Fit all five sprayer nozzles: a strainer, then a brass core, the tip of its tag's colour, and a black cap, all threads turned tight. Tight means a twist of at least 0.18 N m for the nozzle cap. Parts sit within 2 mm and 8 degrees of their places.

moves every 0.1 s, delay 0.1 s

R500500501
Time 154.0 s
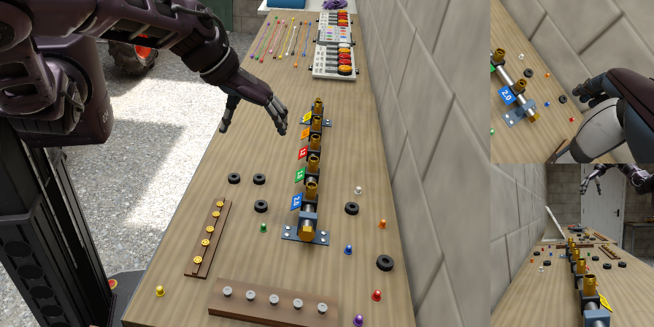C537 R503584390500600500599500512081t513490603i518589604m503590605r489590602l476588586e439517338

hold
Ri501500500r500491501l500498501
Rm501500500r500464495l502480506
Ri502500500m502500500r502446473l505455497
Rr502455456l506448474
Rl504466460
Rr501496480l502488467
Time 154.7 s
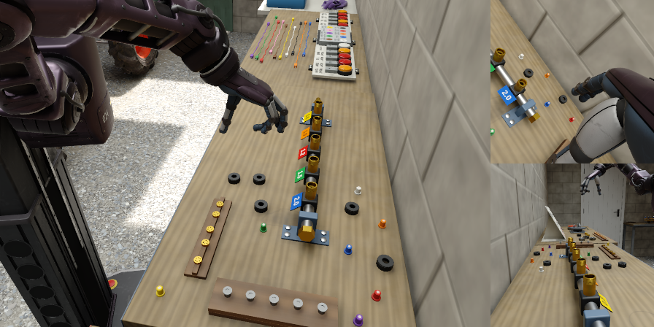C537 R503584390500600500599500512081t513490603i519589604m505590605r491537579l480544584e439518338

Rl500499487
Rt500501500i500499500m500499500r500501495l500501495
R499504495500499500500t500512501i500485501m500488500
R500510485500498500500
R499518471500496500500t500514501i500487500m500488500
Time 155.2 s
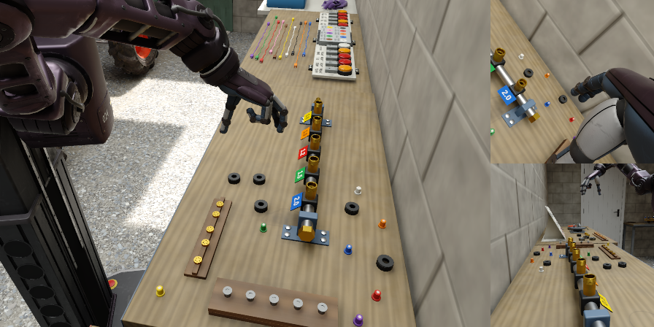C537 R503584390500600500599500512081t513492604i520585605m505587605r492534556l482533551e439518337

R498524459500495500500t500512500i500489500m500488500
R497529452500494500500t500513500i500488500m500488500
R497531450499494500500t500513500i500488500m500488500e474552463
R500534452499494500500t500506500i500495500m500490500e475546472
R504536454499494500500t500503500i500497500m500495500e481531484
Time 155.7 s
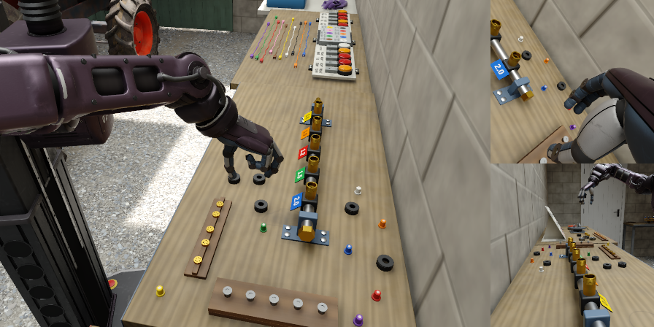C537 R502596369500600501598500520040t513513605i520564605m505567605r492534555l482533550e431538320

R512538458499494500500t500503500m500496500
R521540463499494500500t500503499i500497499m500498499
R529535474499494500500t501513498i499493499m500494498r500500498l500500498
R534528485499495500500t500504499i500498499m500498499r501500500l501500500
R535521491499496499500t501509498i500496499m500495499r500500498l501500499e522591498
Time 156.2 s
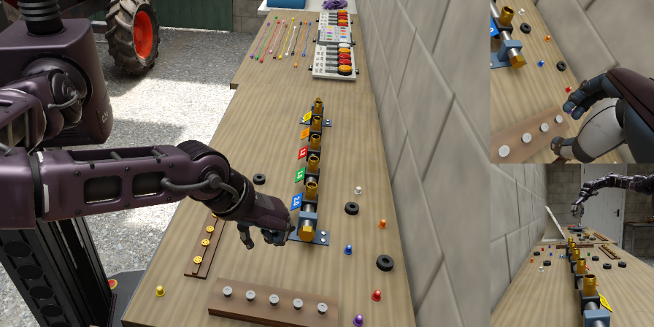C537 R509615350500600501595500531027t513520604i520558605m505559605r492534555l482533549e429555314

R537524494499497499500t499495501i501504501m500503501r500500501l500500501e526600510
R543529499499495499500
R543537504499494500500
R537542505499494500500
R525539502499495499500
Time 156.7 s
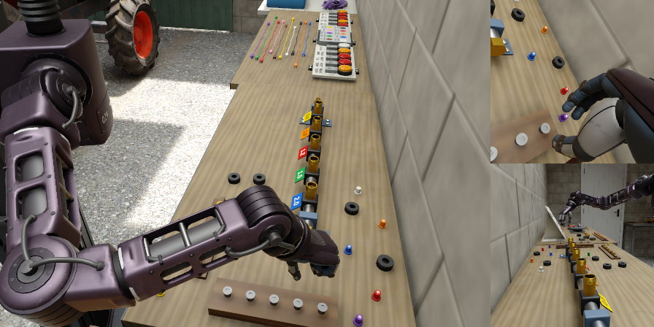C537 R528629347500600501592500539028t512520604i520560605m505560605r492534555l482533550e444596320

R515531500499496499500
R508519499499497499500
R503508500
hold
hold
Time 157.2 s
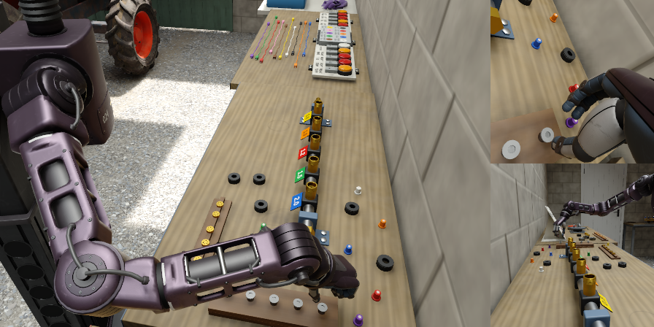C537 R536643347500600500589500545029t512519604i520560605m505560605r492534555l482533550e451604327

hold
hold
R499498501
hold
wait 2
R499508499t500501500i500499500
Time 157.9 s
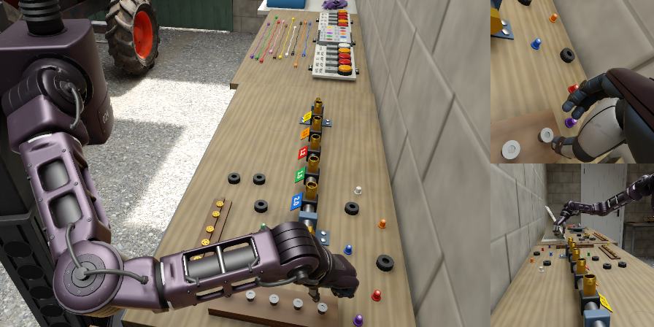C537 R536643347500600500589500545029t512519604i520560605m505560605r492534555l482533550e451604326

R499517498t501506499i499497499m500498499r500500499l501500499
R499522498t500502500i500497500m500497500r500500501l501500500
R499521500t500504500i500498500m500499500r500500499
R500516501t500504499i500498500m500499500r500500498l500500498
R500511501t500501500i500499500r499500500l500500501
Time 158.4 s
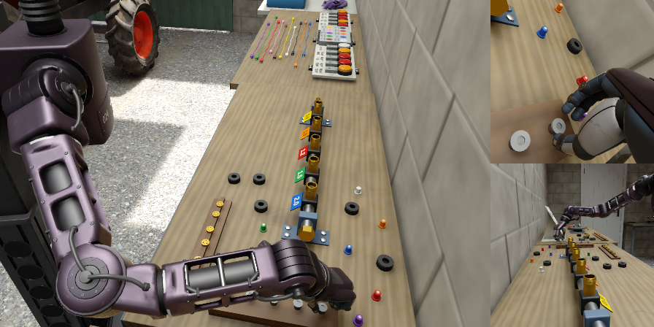C537 R536651346500600500589500545023t513523604i520557605m505558605r492534555l483533550e450607328

R499506501t500498500i500501500m500499500r500500501
R499504501i500501500m500499501l500500501
hold
hold
hold
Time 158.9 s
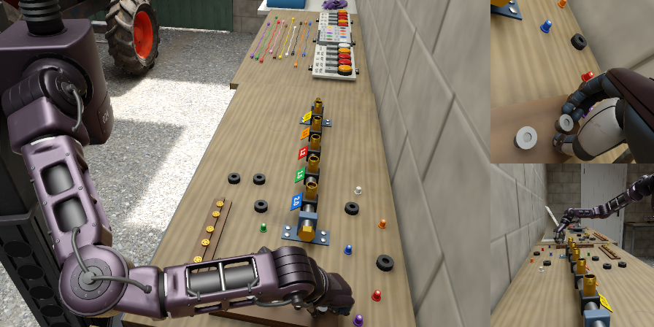C537 R536654346500600500589500545023t513522604i520558605m505557606r492534555l482533550e450608328

Rt500504500i500496500m500495499
hold
Ri500496500m500495500
Rt500503500i500495500m500496500
Rt500503500m500496500
Ri500495500m500495500
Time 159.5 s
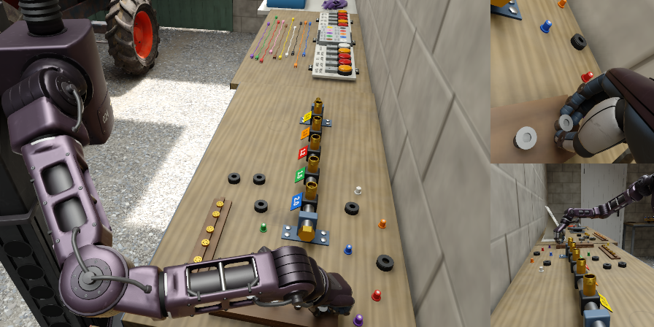C537 R536654346500600500589500545014t513526604i520553605m505551605r492534555l482533550e450608328

Rt500498500i500501500m500495500
Rm500495500
Rt500503499i499497499m500500499
Rt501508499i499494499m500499499r500500498l500500499
Rl500500498
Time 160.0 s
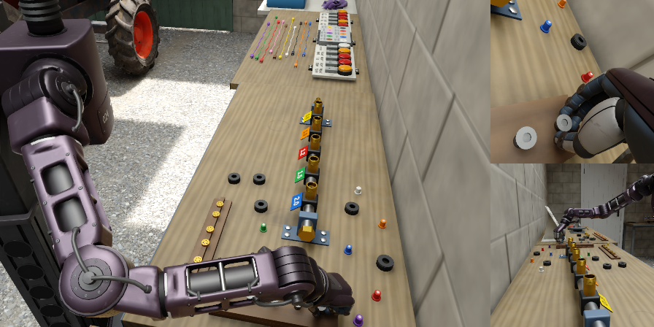C537 R536654346500600500589500545011t512525604i520551605m505546605r492534555l482533550e450608328

Rt501506499r500500497
Rt501506499i500495499l500500498
Rm500499500r500500498l501500498
Rr500500498
Ri499494498l500501498
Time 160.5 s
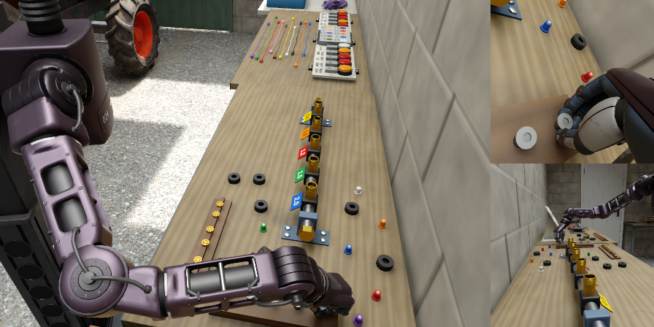C537 R536654346500600500589500545007t512528604i521550606m505545604r492534552l482533547e450608328

hold
R499500502
Rt502506498r500501499
hold
hold
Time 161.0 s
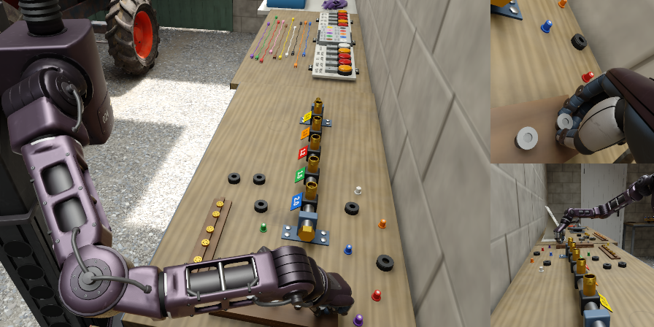C537 R536654346500600500589500545007t512528604i521549606m505545604r492534550l482534545e450608328

R500488502
R500477504
R500469514
R500468527
R501468541
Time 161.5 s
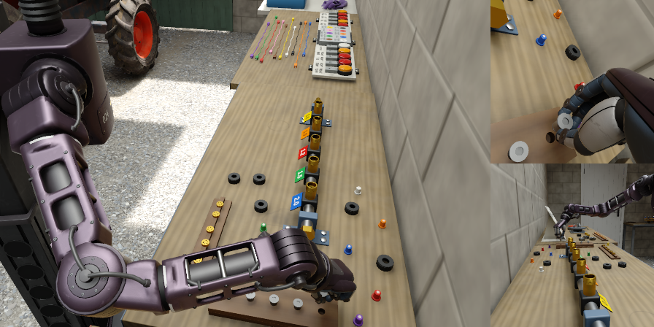C537 R536646350500600500589500545007t512528604i521549606m505545604r492534550l482534545e451606327

R501470550
R501473555
R501475556t503506499e522495513
R501477556e525486512
R501479557e527480512
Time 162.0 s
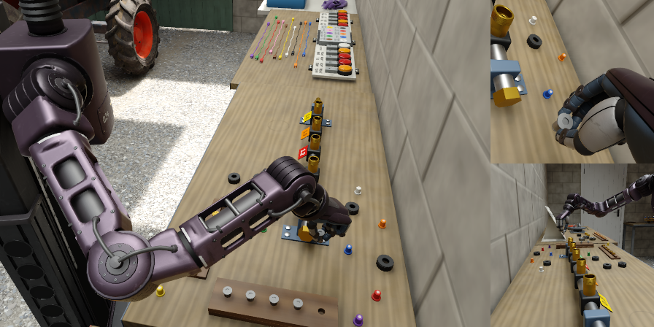C537 R537632374500600499589500545007t512528604i521549606m505545604r492534550l482534545e459605332

R501481558501500500500e529481517
R501483557e529482520
R501486556e528482522
R501489552e527480523
R500494543e521482520
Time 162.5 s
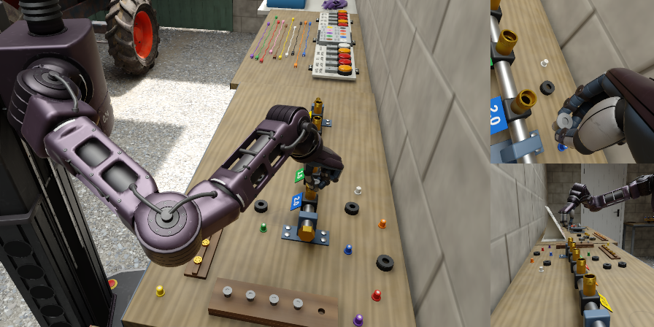C537 R539624402500600500589500545007t513528605i521549606m505545604r492534550l482534545e473596341

R500498531e515487516
R499500516e507494508
Re502498502
hold
hold
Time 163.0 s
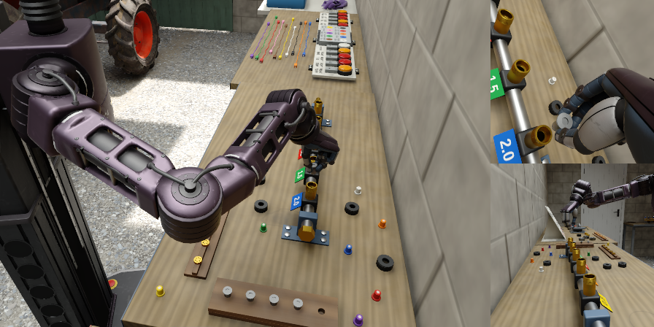C537 R539623413500600500589500545007t513528605i521549606m505545604r492534550l482534545e480590347

hold
R499510500502500501500
R499520498504500502500
R499522498504500502500
R499515499
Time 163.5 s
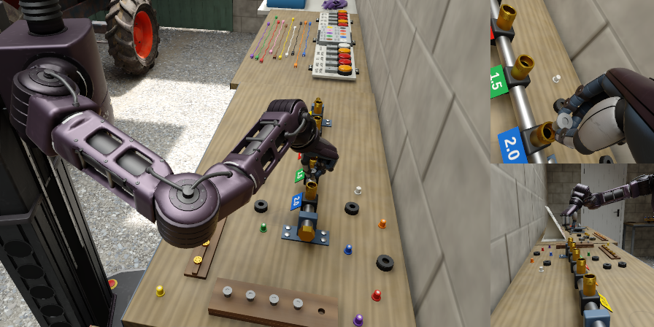C537 R539627412498600503589500545007t513528605i521549606m505545604r492534550l482534545e479592347

R499510501
R499508501
R499506501
R499504501t502504499i498496499
R499502501t501501500i499499500
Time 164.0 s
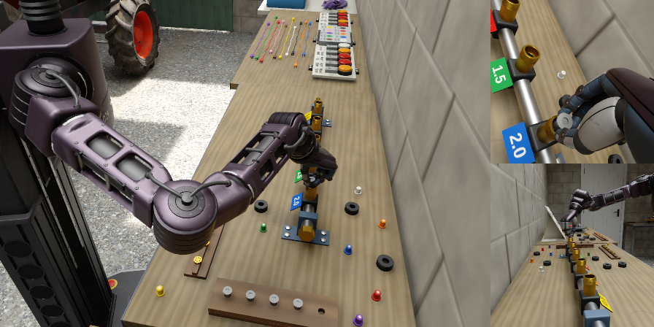C537 R539633412498600505589500545007t513528605i521549606m505545604r492534550l482534545e478595346

Rt500499500i500501500m500501500
Rt500497500i501503500m500504500
Rt500497500
hold
Rt500501500i500502500m500504501r500500501l500500501
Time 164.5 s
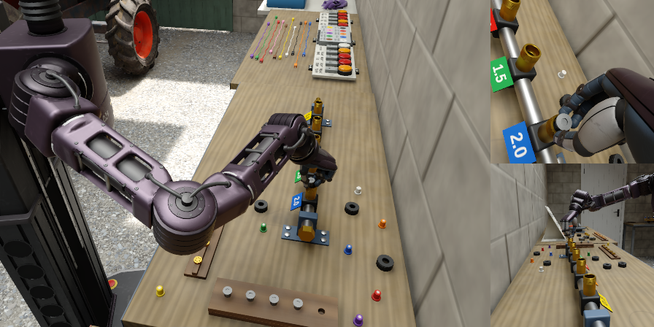C537 R539633412498600505589500545013t513524605i521552606m505548604r492534550l482534545e478596346

Rm500504501r500500502l500499502
Ri499500500m500504501l500499503
R501499502r500500502
R503499503t500496499i499504499m500507500
Rt500496500r500499502l500500501
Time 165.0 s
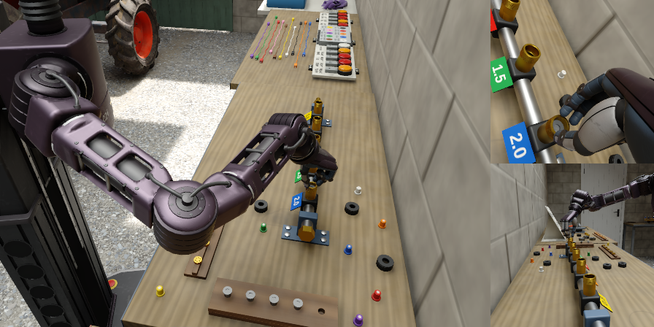C537 R540633412498600505589500545015t513526605i520553606m505552605r492534552l482533548e478596347

Rm500504500r500500502l500500501
Ri500501500
Rr500500502l501500501
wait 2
R498492498t500497500i500503500m500503500l500500501
R497486492
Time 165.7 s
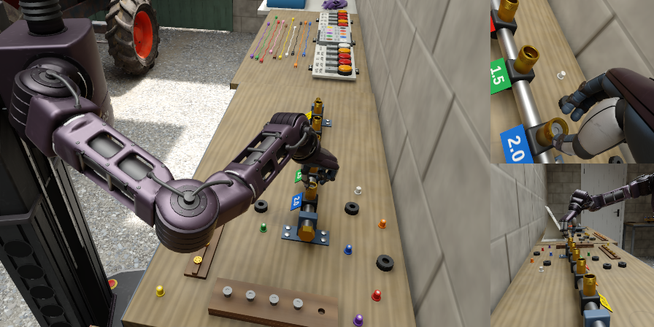C537 R540633413498600505589500545023t513521605i520557605m505557605r492534555l482533549e478595347

R494486480499500500500
R492492468
R489500457499500499500
R488505450499500499500
R487508448
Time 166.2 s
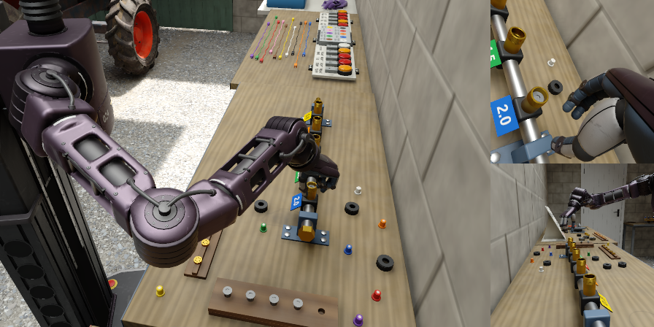C537 R537629398499600504589500545029t513519605i520560605m505560605r492534556l482533550e473592338

R487510449499500500500
R487512449498500500500
R488513449
R488514450
R488515450499500499500
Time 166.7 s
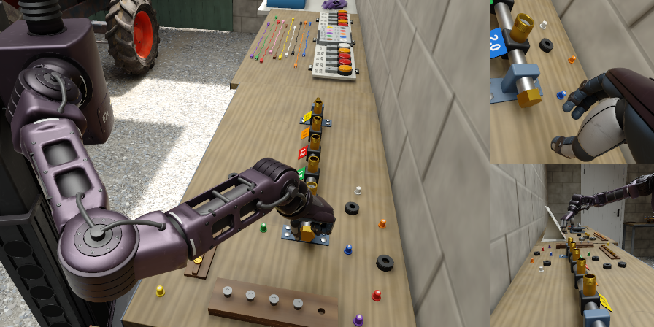C537 R530635372499600502589500545029t513519605i520560605m505560605r492534556l482533550e457589324

R489514453
R490514456
R492511467499500500500
R494509477
R497505489499500500500
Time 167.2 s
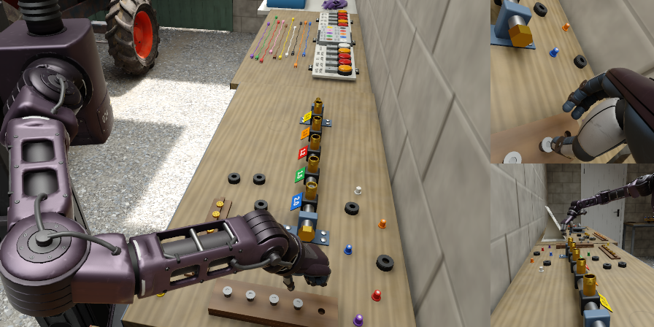C537 R525642351500600501589500545029t513519605i520560605m505560605r492534556l482533550e445584317

hold
hold
hold
R500508501t500505499m500499500
R500517500t501508498i500498499m500497499r500500498l500500498
R500523500t500503499i500499500m500499499r499500500l500499500
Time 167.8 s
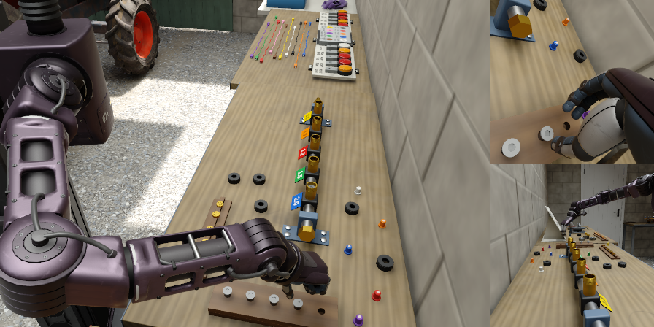C537 R525644349500600500589500545029t513519605i520560605m505560605r492534556l482533550e444584317

R500522500t500505499i500498500m500498499r500500498l500500499e505506503
R500517501m500499500r500500498l500500498
R499510501t500503500l501500498
R499506501t500496501i500501500m500502501r500500502l500500501
R499503501t500500501i500499500m500499500r500500502
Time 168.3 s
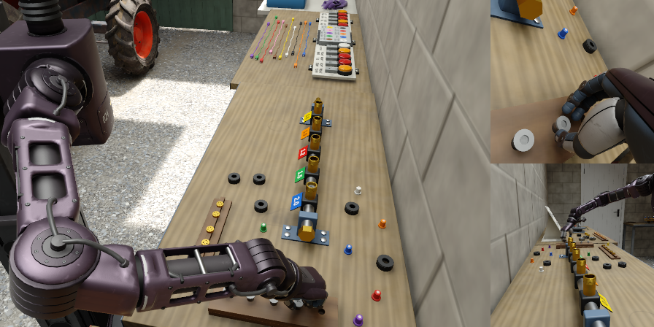C537 R525653348500600500589500545019t513526603i520558605m505558604r492534553l482533548e445587318

Rt500495501i500500501m500500501
Rr500500501
Rt500504500i500496500m500496500
R500500501t500505500i500494500m500495500
Ri500494500m500495500
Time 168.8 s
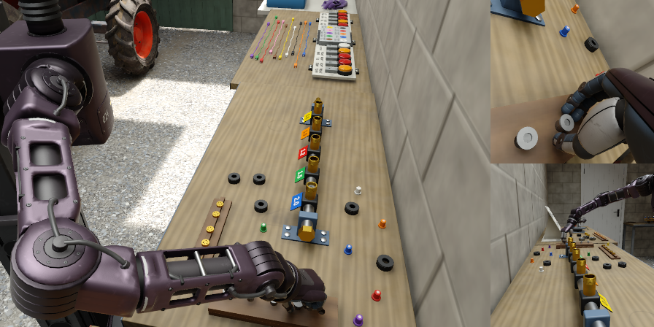C537 R525654348500600500589500545019t513524604i520556606m505556605r492534556l482533550e446587318

Rt500504500i500495500m500495500
Rt500504500i500494500m500495500
Rt500499500i500499500m500495500
Ri500499499m500495500
Rm500494500
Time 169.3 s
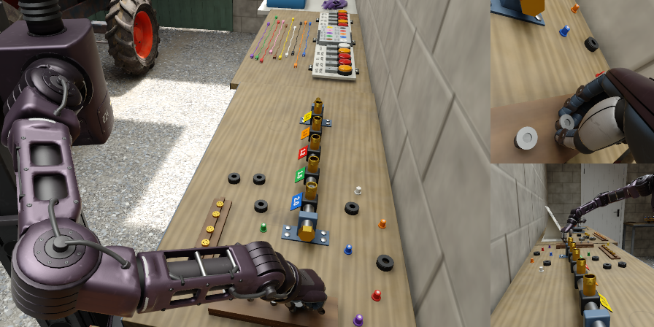C537 R525654348500600500589500545011t512526605i520551606m505549606r492534556l482533550e446587318

Rm500494500
Rt500504499i500498500m500499499
Rt500507498i499497499m500499498r500500498l501500499
Rl501500498
Ri499497499r500500497
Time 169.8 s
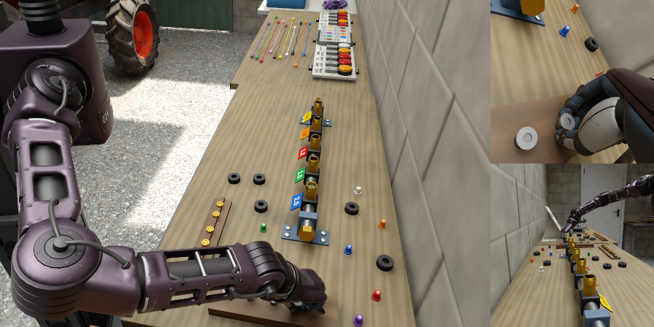C537 R525654348500600500589500545007t512528604i520550605m505545605r492534555l482533549e446587318

Rt501503500l500500498
Rr500500498
Rr500501498
Rl500501499
hold
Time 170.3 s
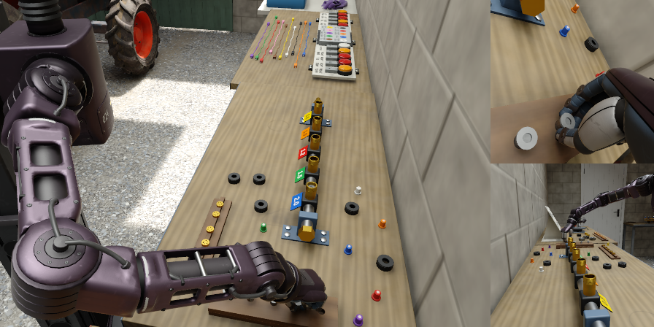C537 R525654348500600500589500545006t513528604i520550605m505545604r492534552l482533547e446587318

R499496501500503500500
R499491501500507500500
R500485502500511500500
R501480502499515500500t500504499i500496499m500499500
R504476503499518500500
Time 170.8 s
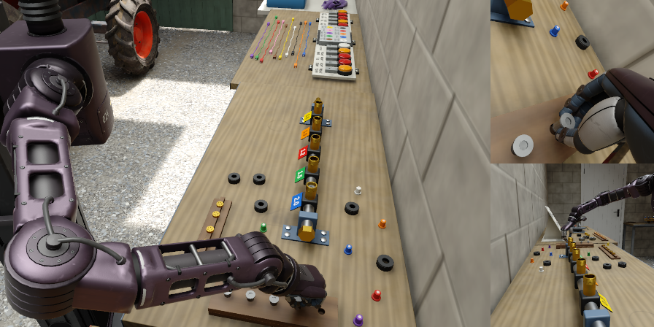C537 R525650348500600500594500535006t513528604i520550605m505545604r492534551l482534546e445586317

R508472505500519500500t500505499l500500499
R510469506500519500500t501506498m500498499r500500499
R512468507500519500500
R513467508500520500500i499496499
R513469508500519500500
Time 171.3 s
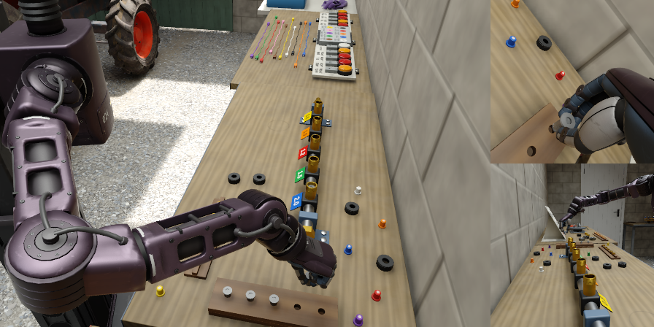C537 R530636351500600500600500504005t512530604i520549605m505544604r492534550l482534545e447584318

R511472507500519500500
R510476506500519500500
R508482506500517500500
R507487505500514500500e514498508
R505493504499510500500e511496506
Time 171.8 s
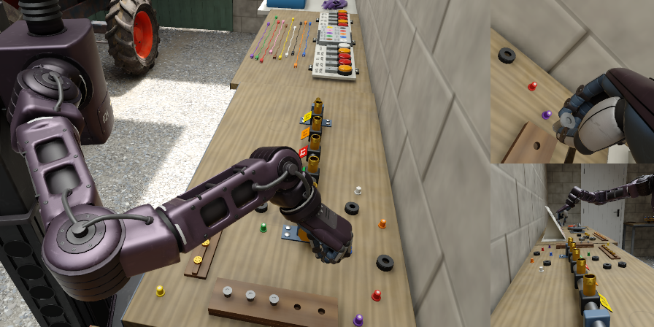C537 R535624353500600500596500472005t512530604i520549605m505544604r492534550l482534545e455585322

hold
R500499501
hold
hold
hold
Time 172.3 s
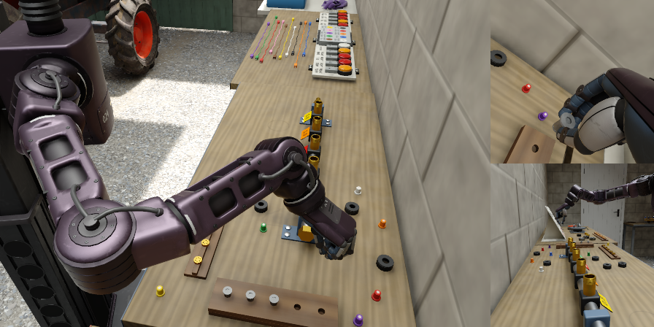C537 R536623354500600500594500466005t512530604i520549605m505544604r492534550l482534545e458584323

B502505504
Rt502505499i499495499r499501499 B506513510
B511524517
B514533524
B518542531
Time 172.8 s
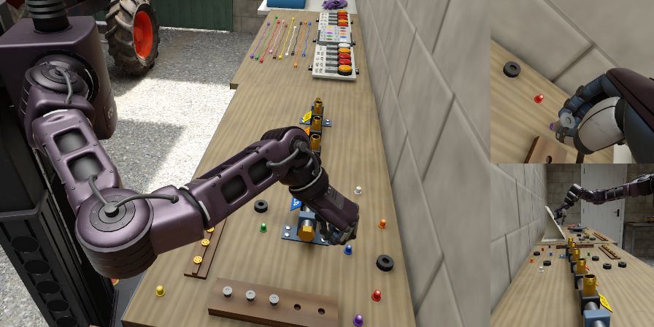C537 R540623365500600500595500469005t513529604i520549606m505544604r491535549l482534545e462584330

B521550537
B523556542
B524560545
B526564548
B527566548
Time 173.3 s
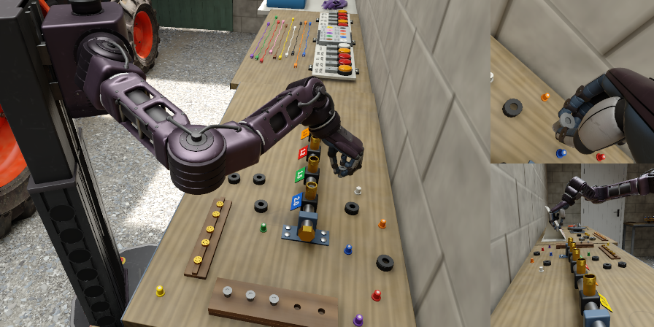C537 R555623416500600500599500483005t513529604i520549606m505544604r491535549l482534545e481584367

B527567549
B526565548
Ri499495498m500499500 B524561546
B523557542
B521550537
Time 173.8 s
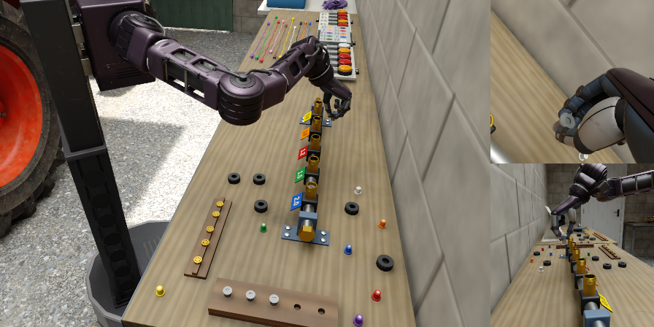C537 R562623478500600499600500500005t513529604i520549606m505544604r491535549l482534545e498584418

B518543532
B514534526
B511525519
B507515511
hold
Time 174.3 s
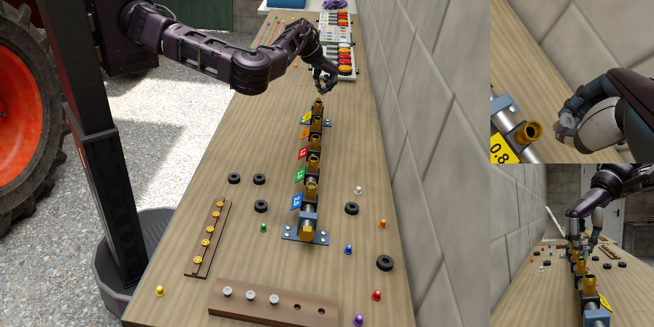C537 R562623513500600499600500510005t513529604i520549605m505544605r491535549l482534545e504584451

R499500499501500500500
hold
hold
hold
hold
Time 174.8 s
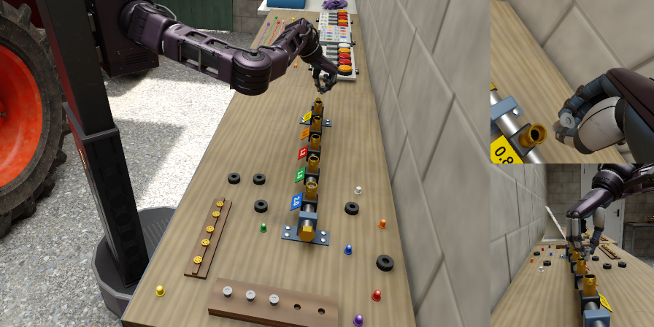C537 R562623514500600500599500510005t513529604i520549605m505544605r491535549l482534545e504584453

R499499500
hold
hold
hold
R496510503500499500500
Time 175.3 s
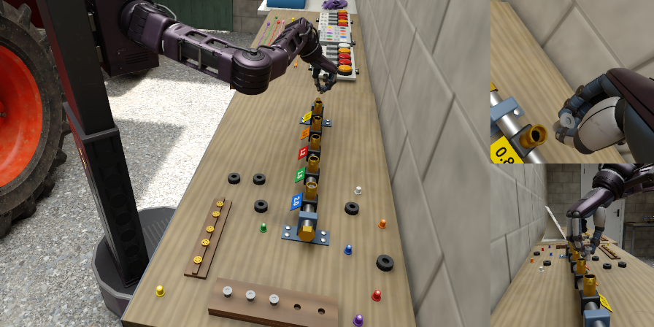C537 R562623514500600500599500510005t513529604i520549605m505544605r491535549l482534545e504584453

R493520504
R493521503499499500500
R497515502
R499510501
R499509501
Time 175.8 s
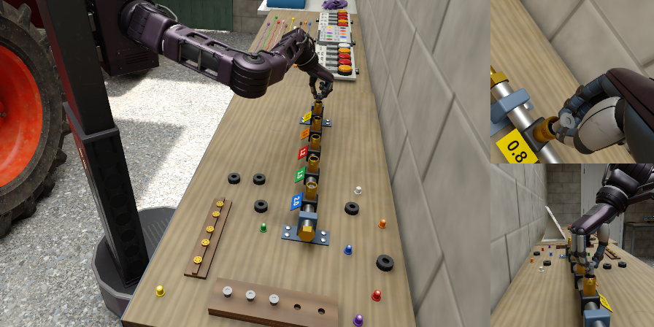C537 R560631515500600499599500511005t513529604i520549605m505544605r491535549l482534545e503586453

R499506500
R499504500t501504499i499496499
Rt500501500i500499500m499500500
Rt500499500i500501500m500501500
Rt500497500i500503500m500504500
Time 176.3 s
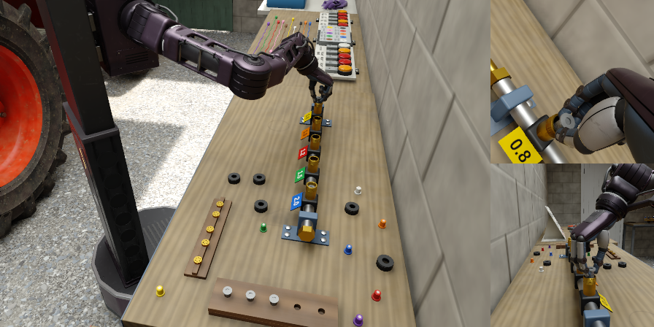C537 R560633515500600499599500511006t512528604i520549606m505544605r491535549l482534545e503587453

Rt500497500i500504500
hold
Rt501500500
Rt500501500i500503500
Ri500503500m500501500
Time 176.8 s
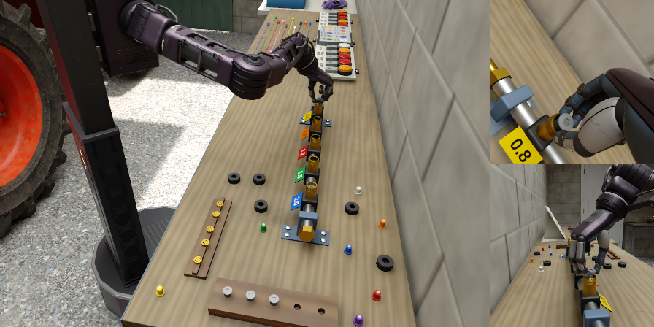C537 R560633515500600499599500511012t513525604i520552605m505548605r491535549l482534545e503587453

R501500501
R503500501t500496500i500505500m500509500r500500501l500500501
Ri500503500
Rt500496500r500500502
R499499501l500500501
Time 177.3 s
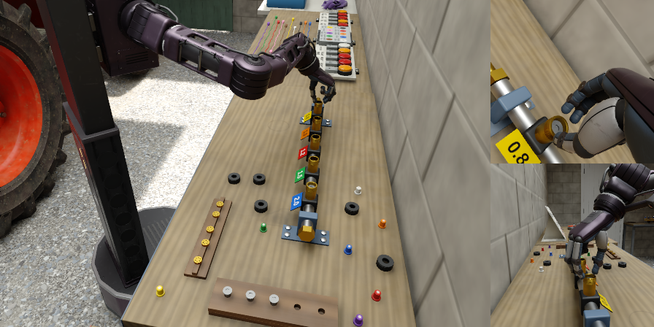C537 R561633515500600499599500511021t512523605i520557605m505555605r491535550l481534546e503588453

Rr500500502l500500501
R499499501l500500501
Rr500500502l500500501
Rl500500501
Rr500500502l501500501
hold
R499495501t500497500i500503500m500504501l501500501
R499487501r500499501
R499481500
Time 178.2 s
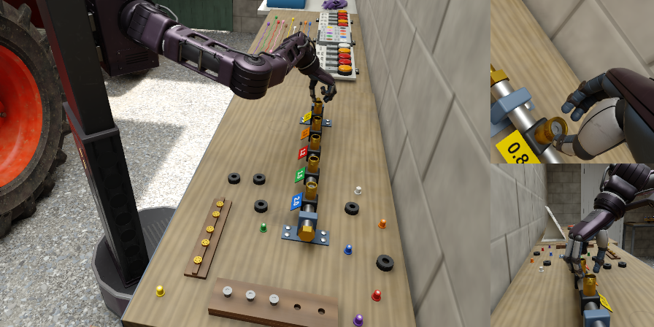C537 R561632515500600499599500511025t512521605i520559605m505558605r491535554l482534549e504588454

R499481500m500501500l500499501
R499485500
R499492500
hold
R499499501
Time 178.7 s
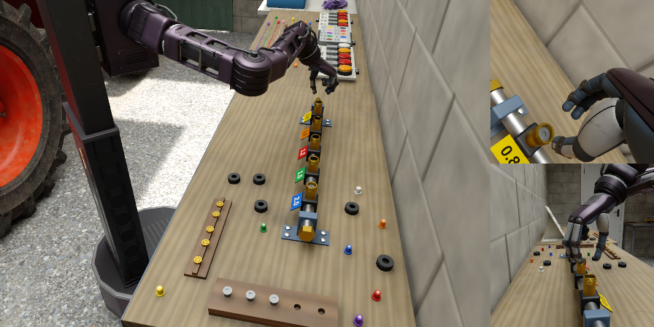C537 R561626515500600499599500511029t512519604i520560605m505560605r491534555l482533550e504585453

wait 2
B500500495
B501499487
B503499477
B504498467
B505498458
